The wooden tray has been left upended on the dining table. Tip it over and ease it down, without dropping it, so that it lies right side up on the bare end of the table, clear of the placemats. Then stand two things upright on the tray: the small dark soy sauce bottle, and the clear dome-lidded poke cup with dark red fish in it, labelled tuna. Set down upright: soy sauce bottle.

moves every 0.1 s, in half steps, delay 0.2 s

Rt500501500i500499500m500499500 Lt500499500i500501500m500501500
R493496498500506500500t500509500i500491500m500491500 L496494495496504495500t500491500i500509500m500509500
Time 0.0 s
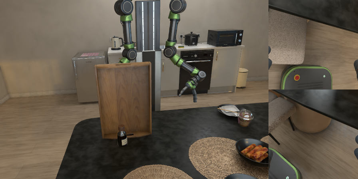C521 R468669605553565445432494427126t500425646i512574647m488574647e484582662 L604670616469579448409460492126t500575645i512426647m488426647e575582675

R482492493502514499500t500512500i500488500m500488500 L490484487490512490500t500488500i500512500m500512500
R465486487502528499500t500511500i500489500m500489500 L482468476480522480500t500489500i500511500m500511500
R450478480503540498500t500510499i500490499m500490499 L475454464471532472500t500489500i500511500m500511500
R434468473503552498500t500511500i500489500m500489500 L469440453465540467500t500489500i500511500m500511500
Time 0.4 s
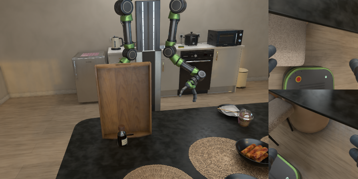C521 R466669604550565443428494431111t500435646i512564647m488564647e484582662 L604668615470579446407463497112t500565646i512436647m488436647e574581676

R422460464503558498500t500511500i500489500m500489500 L463434445459544466500t500489500i500511500m500511500
R410452458503562498500t500504500i500499500m500499500 L462428441455546467500t500489500i500511500m500511500
R405446454505564496500t500510500i500493500m500493500 L460428438453548468500t500489500i500511500m500511500
R400440451504564495500t500503500i500497500m500497500 L460426435451548469500t500489500i500511500m500511500
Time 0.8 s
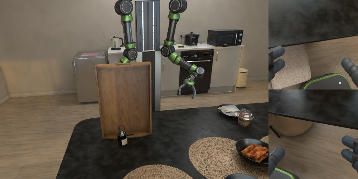C521 R454663599532566432411497455087t500447646i512551647m488551647e486582662 L598658606471572437405483525087t500553646i512449647m488449647e571580681

R397436450504564495500t500504500i500496500m500496500 L459424436450548470500t500489500i500511500m500511500
R393434449503564498500t500506500i500496500m500496500 L457424434448548474500t500489500i500512500m500512500
R392434447503564498500t500518498i500487499m500487499 L458422432448548474500t500496499i500503499m500503499
R390434445506564498500t500504500i500496500m500496500 L458422429446548476500t500485497i500512498m500512498
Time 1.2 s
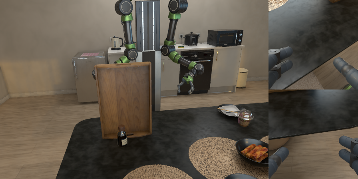C521 R436653590507567426400500491079t500452646i512548647m488548647e487582662 L591645595464559428415512552061t500540646i512461647m488461647e572580686

R389434444506564498500t500495500i500502500m500502500 L457422427445546477500t500497500i500502500m500502500
R386436443508562497500 L457422427444546480500t500486497i500511498m500511498
R386440443508562497500 L456420426444546480500t500503501i500500501m500500501
R390446445509560496500 L455420424444546480500t500503501
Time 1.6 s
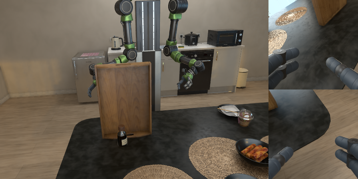C521 R416642580480570432404501529069t500457646i512544647m488544647e485582662 L583632582450541424436542564043t500530645i512470646m488470646e577581685

R398454449509556496500 L454418420443546481500
R414464457508546497500t500499500 L454418420444544482500
R435474467506534498500 L452416418442544484500i500499500m500499500
R458484482503522498500 L451416416442544484500
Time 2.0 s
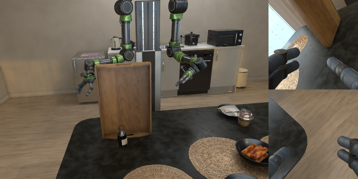C521 R397634571461575447420501560075t500454646i512546647m488546647e478582658 L575618569434523429461570560044t500531645i512470647m488470647e583582677

R480490493502512499500 L450414415442544484500
L449414413442544484500
L449412410441544485500
R501498502 L447410407441544485500
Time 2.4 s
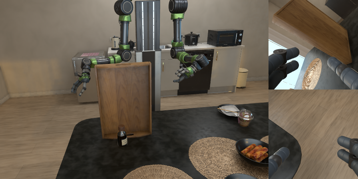C521 R390631568455577454428500570076t500453646i512546647m488546647e473582655 L566603554418509444482590540045t500531646i512470647m488470647e589582663

L444408404442544486500
L442406401443544485500
L441404399446544486500
L440402398446544486500
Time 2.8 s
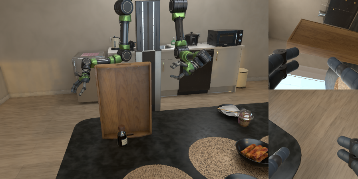C521 R390631568455577454428500570076t500453646i512546647m488546647e473582655 L556587538406500466497600509045t500531646i512470647m488470647e593578643

L438402396450544488500
L439406401456542488500
L442412404466540491500
L451424419477532493500
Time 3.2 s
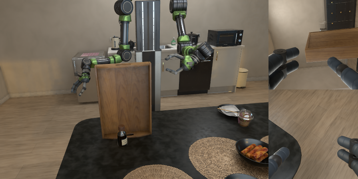C521 R390631568455577454428500570076t500453646i512546647m488546647e473582655 L545571521400501492503597478045t500531646i512470647m488470647e593566618

L463440438488526494500
L476462463494516495500
hold
L499492498
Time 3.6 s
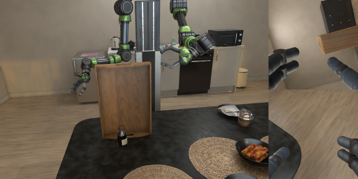C521 R390631567455577454428500570076t500453646i512546647m488546647e473582655 L537559507401505512501593464045t500531646i512470647m488470647e590546595

hold
hold
hold
hold
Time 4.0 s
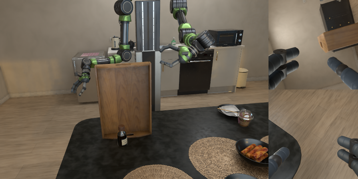C521 R390631568455577454428500570076t500453646i512546647m488546647e473582655 L536558506401507514501593463045t500531646i512470647m488470647e589540591

hold
R502498503 L502496506
hold
hold
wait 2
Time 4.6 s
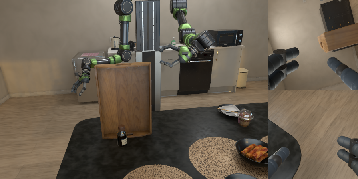C521 R390631568455577454428500570076t500453646i512546647m488546647e473582655 L536557506401507514501593464045t500531646i512470647m488470647e589540591

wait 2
R500496503
Re499510498 Le500506497
Re499518498 Le499512496
Re500524500 Le501518494
Re500526500 L502496503e501518494
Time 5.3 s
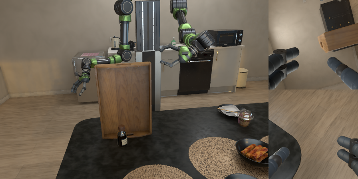C521 R390631568455577454428500570076t500453646i512546647m488546647e473583655 L536557506401507514501593464045t500531646i512470647m488470647e589541592

Re499528498 Le501520494
Re499532498 L502496503e501524494
Re499538498 Le500526493
R501496502e498542497 Le501528492
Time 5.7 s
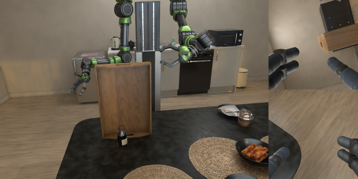C521 R390631568455577454428500570076t500453646i512546647m488546647e473587655 L536558506401507513501593464045t500531646i512470647m488470647e589545591

Re496544498 Le501530492
Re495546496 Le500532490
Re495548496 Le500534490
Re494550495 L501496504e500534490
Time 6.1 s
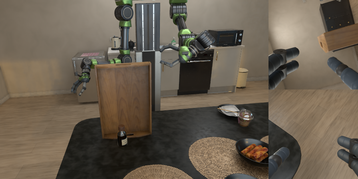C521 R390631568455577454428500570076t500453646i512546647m488546647e473594655 L536557506401507514501593464045t500531646i512470647m488470647e589550591

Re492550493 Le502532489
Re491550494 Le500532487
Re490550493 Le500530487
Re490550493 Le500530487
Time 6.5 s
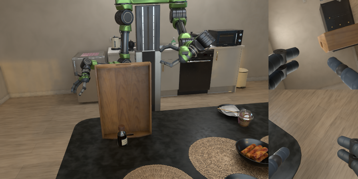C521 R390631568455577454428500570076t500453646i512546647m488546647e472602654 L536557506401507513501593464045t500531646i512470647m488470647e589557589

Re488550491 Le500528487
Re487550490 Le500528487
Re484550489 Le500526487
Re484550489 Le500526487
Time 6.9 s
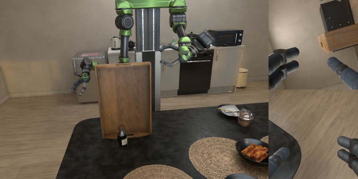C521 R390631568455577454428500570076t500453646i512546647m488546647e471611653 L536557506401507513501593464045t500531646i512470647m488470647e589563588

Re483550488 Le500526487
Re483550488 L502498503e500524487
Re482548486 Le500524487
Re479548486 Le500522487
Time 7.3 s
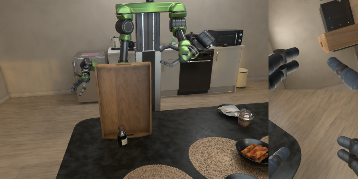C521 R390631568455577454428500570076t500453646i512546647m488546647e468619652 L536557506401507513501593464045t500531646i512470647m488470647e589568586

Re479548486 Le500522487
Re478548484 Le500522487
R501498502e477548483 Le500520487
Re478544484 Le500518487
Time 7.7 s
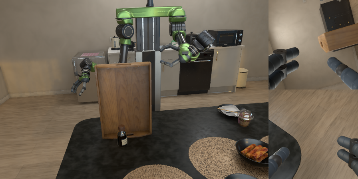C521 R390631568455577454428500570076t500453646i512546647m488546647e465628650 L536557506401507513501593464045t500531646i512470647m488470647e589573584

Re479538486 Le500514490
Re483530488 Le501510492
Re487524490 L502500503e500508493
R502500503e488518491 L502500503e501506494
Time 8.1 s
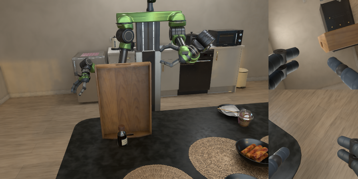C521 R390631568455577454428500570076t500453646i512546647m488546647e461635647 L536557506401507513501593463045t500531646i512470647m488470647e589576582

Re492514493 Le499504496
hold
hold
hold
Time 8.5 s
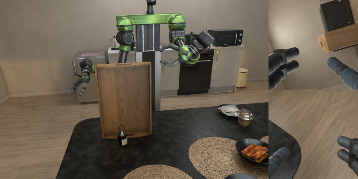C521 R390631568455577454428500570076t500453646i512546647m488546647e459639646 L536557506401507514501593464045t500531646i512470647m488470647e589578581

hold
L485512494t500499500i500501500m500501500
L467522483501502502500t500491498i500506499m500506499
L448534472t500497500i500503500m500503500
L440538468t500491498i500507499m500507499
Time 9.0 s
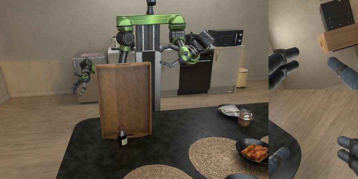C521 R390631568455577454428500570076t500453646i512546647m488546647e459639645 L535558505401506514501593464044t500531646i512470647m488470647e589578581

L433538471501502502500t500483495i500514497m500514497
L425532481t500501500i500500501m500500501
L421520495t500506502i500496501m500496501
L415514507
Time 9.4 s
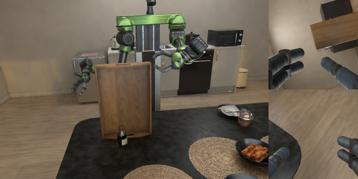C521 R390631568455577454428500570076t500453646i512546647m488546647e459639646 L524565499401505516499594465020t500517642i512480645m488480645e584574579

L417506513i500497500m500497500
L424506515
L440504513t500501500
L458504512
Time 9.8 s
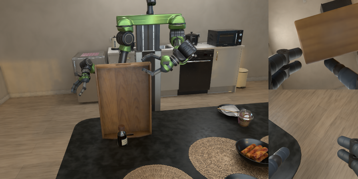C521 R390631568455577454428500570076t500453646i512546647m488546647e459639646 L510567500401505516499594465035t500526645i512474647m488474647e576572580

L478500507
hold
hold
hold
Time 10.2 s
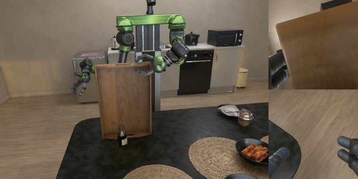C521 R390631568455577454428500570076t500453646i512546647m488546647e459639646 L502568501401505515499594465036t500527645i512474646m488474646e572573581

Lt500496500i500504500m500504500
Lt500495500i500505500m500505500
hold
Lt500495500i500505500m500505500
Lt500495500i500505500m500505500
Lt500495500
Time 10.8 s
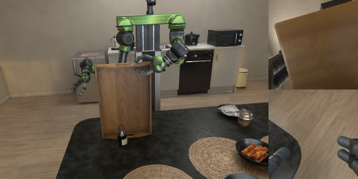C521 R390631568455577454428500570076t500453646i512546647m488546647e459639646 L502568501401505515499594465028t500523645i512478646m488478646e572573581

Lt500495500i500505500m500505500
Lt500495500i500499500m500505500
Lt500495500i500499500
Lt500495500m500505500
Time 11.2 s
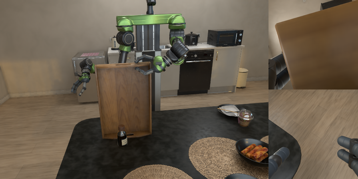C521 R390631568455577454428500570076t500453646i512546647m488546647e459639646 L502568501401505515499594465018t500517645i512482647m488483646e572573581

Lt500495500m500505500
Lt500501500m500505500
Lt500501500m500505500
Lt500492497i500507498m500505498
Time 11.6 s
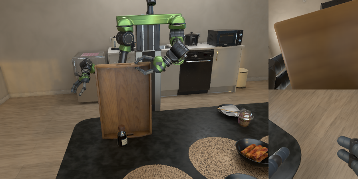C521 R390631568455577454428500570076t500453646i512546647m488546647e459639646 L502568501401505515499594465011t500512646i512480647m488489647e572573581

Lt500483493i500512496m500509496
Lt500485494i500510497m500507496
Lt500486493i500510496m500509495
Lt500485493i500512496m500511495
Lt500483491i500514495m500513494
Lt500481490i500515494m500514493
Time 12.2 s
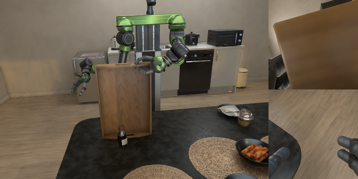C521 R390631568455577454428500570076t500453646i512546647m488546647e459639646 L502568501401505516499594465007t500510645i512482646m488490646e572573581

Li500516494m500515493
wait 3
L501496504
hold
hold
L499494526494500499500
L496494548489500498500
L492492579480500497500
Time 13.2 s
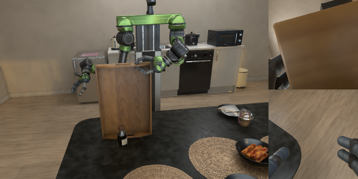C521 R390631568455577454428500570076t500453646i512546647m488546647e459639646 L502568501401505516499594465007t500510645i512482646m488491646e572573581

L491494600475500497500
L488500620470500497500
L488504633468500497500
L487512638466500498500
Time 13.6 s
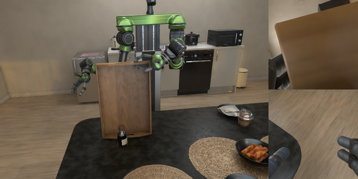C521 R390631568455577454428500570076t500453646i512546647m488546647e459639646 L501568511401508515501590457007t500510645i512482646m488491646e571587586

L487518638465502497500
L486524637465502497500
L488530635465502497500
L488538633465502497500
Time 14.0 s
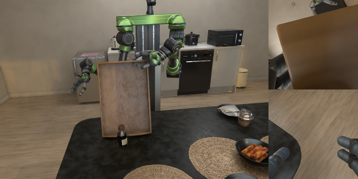C521 R390631568455577454428500570076t500453646i512546647m488546647e459639646 L498570533402513512503580441007t500510645i512483646m488491646e569607599

L488544630466502495500
L489550627469504496500
L487556625472506493500
L487564618473506491500
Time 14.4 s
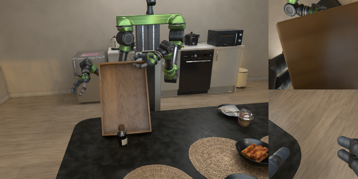C521 R390631568455577454428500570076t500453646i512546647m488546647e459639645 L496577556402518509505567426007t500510645i512483646m488491646e568622615

L485572612474508489500
L485582605476508488500
L482590599477508487500
L484598591479508483500
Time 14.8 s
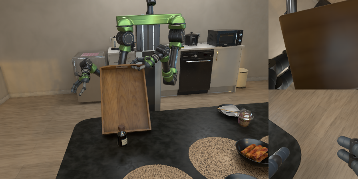C521 R390631568455577454428500570076t500453646i512546647m488546647e459639645 L493588576403524509505553416006t500510645i512483646m488490646e569633634

L483604583479508483500
L484610575481508482500
R504498499 L487614568481508482500i500513495m500517492
R517494487500496500500 L489618561479506483500
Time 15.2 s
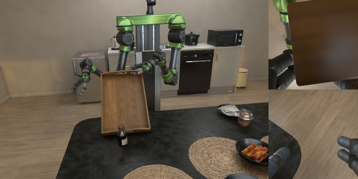C521 R390631568455577454428500570076t500453646i512546647m488546647e459639645 L490604592406534510505541409006t500510644i512484646m488490646e575640653

R537492469500490500500 L490620556479506483500
R563490447498484501500 L489624548478504484500
R579488429498478501500 L490626540478504484500
R592490417498476501500 L491630534476502485500
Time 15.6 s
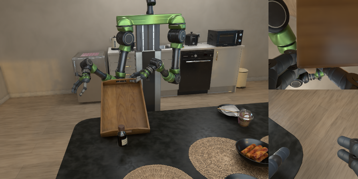C521 R392631566456577453427500568076t500453646i512546647m488546647e459639645 L488625603411544509505530405005t500509644i512485646m488488646e586642669

R599490412498474501500 L493628528476502488500t500483491i500511496m500520491
R603492411498474501500 L494624522474500489500
R603494411497474500500 L496612518475500494500
R603498411499474498500 L497592512478500494500
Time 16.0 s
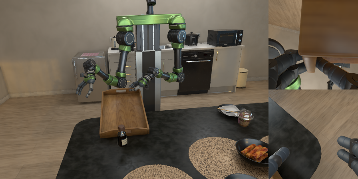C521 R407629552462576447419500558076t500453646i512546647m488546647e461639641 L486647610415552504505516401005t500509644i512486646m488488646e596641677

R602500410499472498500 L499570508483500498500
R600504411498472501500 L500546507489500498500
R602506412498472501500 L501530504492500499500
R602508412497474500500 L501520504
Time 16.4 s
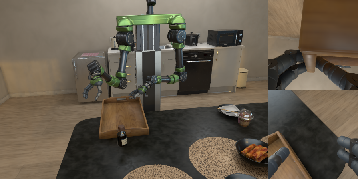C521 R424629536471576442411500545076t500453646i512546647m488546647e462638635 L485665612417555497505502400005t500509644i512486646m488488646e601640680

R602510412497474500500 L502514503496498498500
R600514411497474500500 L502510503497498500500
R600516411497474500500
R600520411497474500500
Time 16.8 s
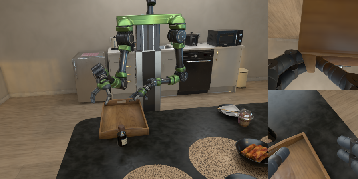C521 R442631520480575437405500530076t500453646i512546647m488546647e464636627 L485669612417555494505497400005t500509644i512486646m488488646e602640680

R599520412497474500500
R597524416498474501500
R589522422498476501500
R574520436500480500500
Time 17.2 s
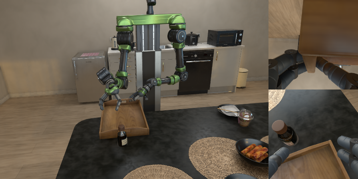C521 R459634504490575434401500516076t500453646i512546647m488546647e467632618 L485670612417555494505496400005t500509644i512486646m488488646e603640680

R556514452499484498500
R532508473
R516502491 Lt500483492i500510496m500521490
hold
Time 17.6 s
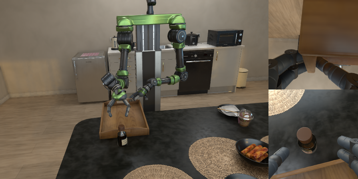C521 R473638492498575434400499503076t500453646i512546647m488546647e469628609 L485670612417555494505496400005t500509644i512486646m488488646e603640680

hold
hold
R502516496
R503536488
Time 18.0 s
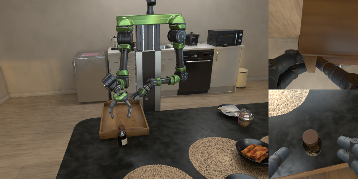C521 R475639491499574433400500501076t500453646i512546647m488546647e470627608 L485669612417555494505496400005t500509644i512486646m488488646e603640680

R505560481
R508574474500498500500
R509582473
R508584471
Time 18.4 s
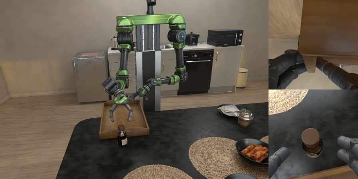C521 R475645488499574433400500501076t500453646i512546647m488546647e470627608 L485669612417555494505496400005t500509644i512486646m488488646e603640680

R507580472
R503568475498500501500
R501550482
R500534487
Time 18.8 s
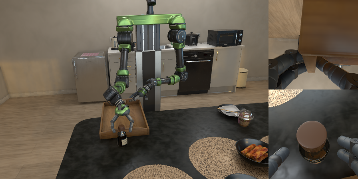C521 R477660483500575433400500500076t500453646i512546647m488546647e470626606 L485669612417555494505496400005t500509644i512486646m488488646e603640680

R501518494
hold
hold
hold
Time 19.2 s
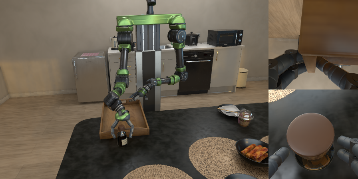C521 R477666480500574433400500500076t500453646i512546647m488546647e470625604 L485669612417555494505496400005t500509644i512486646m488488646e603640680

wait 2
Rt500508500i500492500m500492500
Rt500512500i500488500m500488500
Rt500512500i500488500m500488500
Rt500512500i500488500m500488500 Li500509496m500522489
Rt500503500i500498500m500498500
